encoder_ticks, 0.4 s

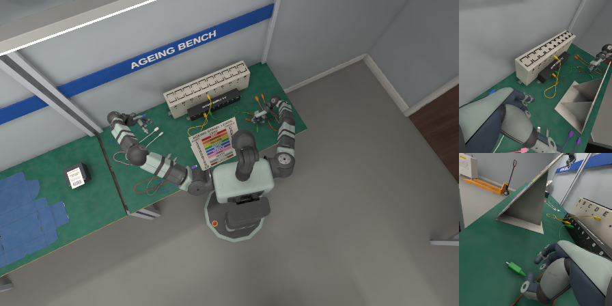R joints 71 25 23 27 -53 -71 -51, 481 -240 840, -42 8 -90, 17 99 0, 10, tips 14 23 91, 15 56 91, 5 36 62, -9 34 55. L joints 144 48 -8 69 -4 -79 -16, 450 420 1145, -54 -60 -59, -81 18 55, 60, tips 12 11 103, 13 -88 104, 5 -37 62, -8 -34 55. Torso joints 826. Base. Camera -194 143 2523, 29 -8 -95, -21 -98 2
2854,2333,2310,2357,1445,1238,1465,10,14,23,91,15,56,91,5,36,62,-9,34,55,3689,2590,1954,2839,1998,1152,1869,60,12,11,103,13,-88,104,5,-37,62,-8,-34,55,826,0,0,2048

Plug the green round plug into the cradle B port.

2814,2319,2338,2334,1489,1240,1420,7,14,25,91,15,55,91,5,36,62,-9,34,55,3689,2590,1954,2839,1998,1152,1869,60,12,10,103,12,-89,104,5,-37,62,-8,-34,55,826,0,0,2048
